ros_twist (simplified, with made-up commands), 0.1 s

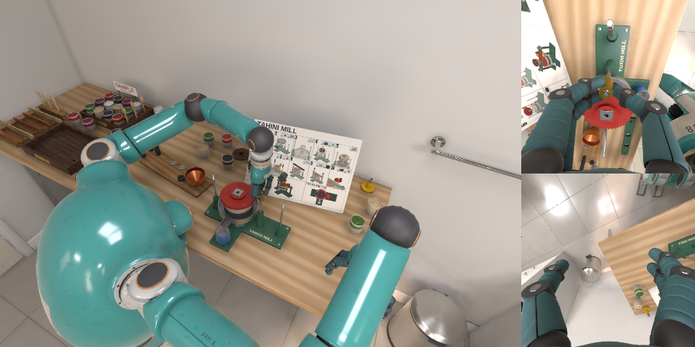R 399 -452 308, 1 0 -100, -14 99 0, 115, tips 0 -67 146, 12 65 147, -12 66 147. L 426 -42 206, 6 2 -100, -87 -49 -6, 8, tips 0 13 145, 12 -12 146, -12 -13 147. Base. Camera 64 -546 926, 41 57 -71, 83 -55 3

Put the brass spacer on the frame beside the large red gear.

right_twist: {linear: {x: 0.000, y: 0.000, z: 0.000}, angular: {x: 0.00, y: 0.00, z: 0.00}}
right_gripper: {position: 0.115}
right_thumb: {thumb_x: 0.000, thumb_y: 0.000, thumb_z: 0.000}
right_index: {index_x: 0.000, index_y: 0.000, index_z: 0.000}
right_middle: {middle_x: 0.000, middle_y: 0.000, middle_z: 0.000}
left_twist: {linear: {x: 0.003, y: -0.002, z: -0.087}, angular: {x: 0.00, y: 0.00, z: 0.00}}
left_gripper: {position: 0.000}
left_thumb: {thumb_x: 0.000, thumb_y: 0.025, thumb_z: 0.013}
left_index: {index_x: 0.000, index_y: -0.015, index_z: 0.006}
left_middle: {middle_x: 0.000, middle_y: -0.017, middle_z: 0.008}
cmd_vel: {linear: {x: 0.000, y: 0.000}, angular: {z: 0.00}}
